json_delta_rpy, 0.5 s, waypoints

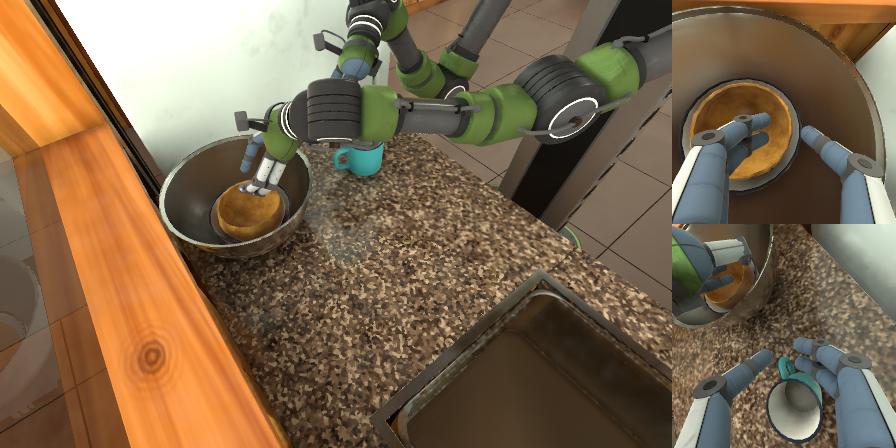R 619 -221 961, 57 0 -82, -41 -87 -28, 23, tips 0 -21 145, 12 19 147, -12 19 146. L 814 -205 931, 58 -30 -76, -34 -93 11, 34, tips 0 27 145, 12 -23 146, -12 -24 147. Camera 936 260 1374, -33 -51 -80, -81 59 -4

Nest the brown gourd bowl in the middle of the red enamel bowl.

{"right": {"position": {"x": -0.1, "y": 0.1, "z": 0.0}, "thumb": {"thumb_x": 0.0, "thumb_y": -0.1, "thumb_z": 0.0}, "index": {"index_x": 0.0, "index_y": -0.1, "index_z": 0.0}, "middle": {"middle_x": 0.0, "middle_y": 0.1, "middle_z": 0.0}}, "left": {"position": {"x": -60.4, "y": 36.0, "z": 89.4}, "grip": 0.40, "thumb": {"thumb_x": 0.0, "thumb_y": 6.3, "thumb_z": 0.7}, "index": {"index_x": 0.0, "index_y": -9.3, "index_z": 0.3}, "middle": {"middle_x": 0.0, "middle_y": -9.1, "middle_z": -0.2}}}
